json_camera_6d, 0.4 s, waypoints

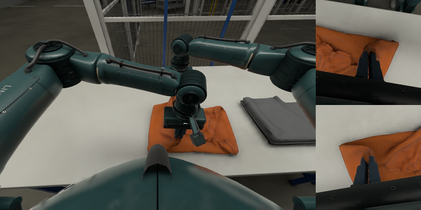R 81 -62 568, -1 66 75, 100 4 -2, 4. L 73 102 421, 0 67 75, -100 -4 3, 4. Base. Head 0 48. Camera 1340, 0 -67 -74
{"right": {"position": [0.081, -0.062, 0.568], "rotation": [0.040, -0.749, 0.661, 0.999, 0.035, -0.021], "gripper": 0.004}, "left": {"position": [0.073, 0.102, 0.421], "rotation": [-0.049, 0.745, -0.665, -0.999, -0.037, 0.031], "gripper": 0.004}, "base": [0.000, 0.000, 0.000], "head": [-0.002, 0.839]}

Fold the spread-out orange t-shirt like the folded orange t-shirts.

{"right": {"position": [0.081, -0.062, 0.568], "rotation": [0.041, -0.749, 0.661, 0.999, 0.036, -0.021], "gripper": 0.003}, "left": {"position": [0.073, 0.102, 0.421], "rotation": [-0.048, 0.745, -0.666, -0.999, -0.038, 0.030], "gripper": 0.006}, "base": [-0.002, -0.067, -0.001], "head": [-0.003, 0.839]}
